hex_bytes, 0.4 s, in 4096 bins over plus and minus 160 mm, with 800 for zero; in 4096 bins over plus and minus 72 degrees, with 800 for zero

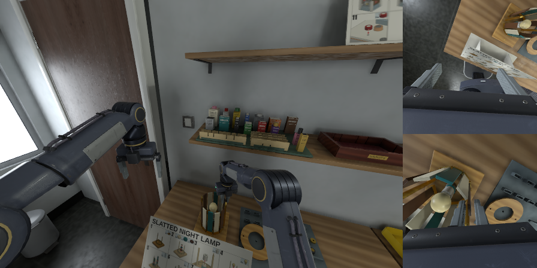R 131 644 527, 0 100 0, 98 0 20, 17. L -210 331 381, 0 100 0, 100 0 5, 110. Base. Camera 1592, 0 41 91, 100 0 0

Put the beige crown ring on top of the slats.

80280070B800800800D87800800800800800800000800800800
